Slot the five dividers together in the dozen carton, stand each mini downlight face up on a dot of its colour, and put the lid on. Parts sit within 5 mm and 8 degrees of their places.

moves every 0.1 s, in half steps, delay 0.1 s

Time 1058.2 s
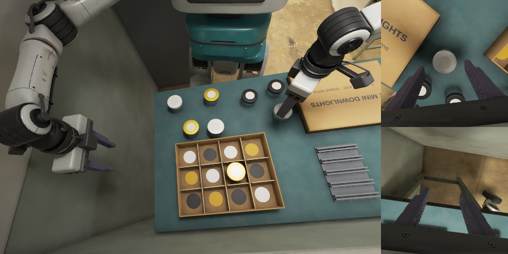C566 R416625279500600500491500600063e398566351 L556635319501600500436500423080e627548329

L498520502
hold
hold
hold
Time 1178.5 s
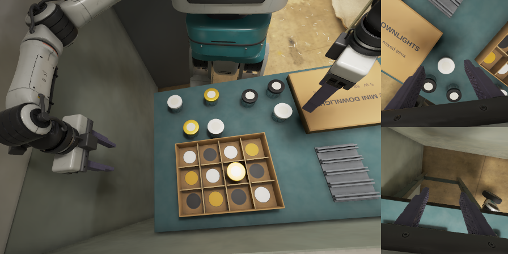C566 R416625279500600500491500600063e398566351 L564613312500600500436500423080e634546339

L467592531
L472586524
L478574518e477510468
L486556510
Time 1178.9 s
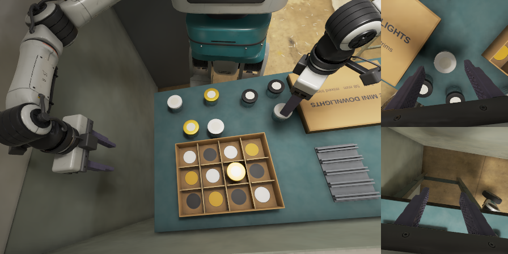C566 R416625279500600500491500600063e398566351 L557632318501600500436501423080e629548331

L494538504
L498520502
L500506500
hold
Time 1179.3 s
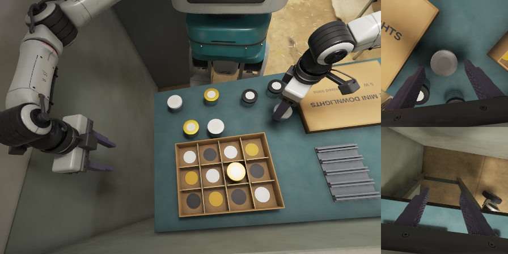C566 R416625279500600500491500600063e398566351 L555641320500600500436500423080e626550327

hold
L506484496
L512466490
L518446484
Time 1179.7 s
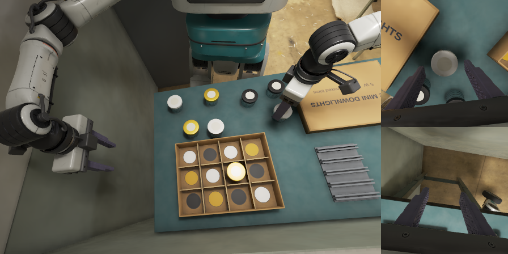C566 R416625279500600500491500600063e398566352 L555640320500600500436500423080e627550328

L524430482
L528414478e525484538
L530406473e519482534
L530412475e514486528
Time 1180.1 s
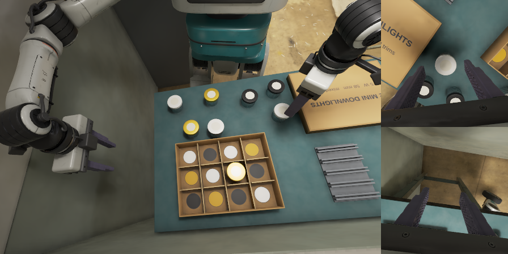C566 R416625279500600500491500600063e398566352 L560625316500600500436500423080e632548336

L526426480
L520444484
L512464490
L506482494
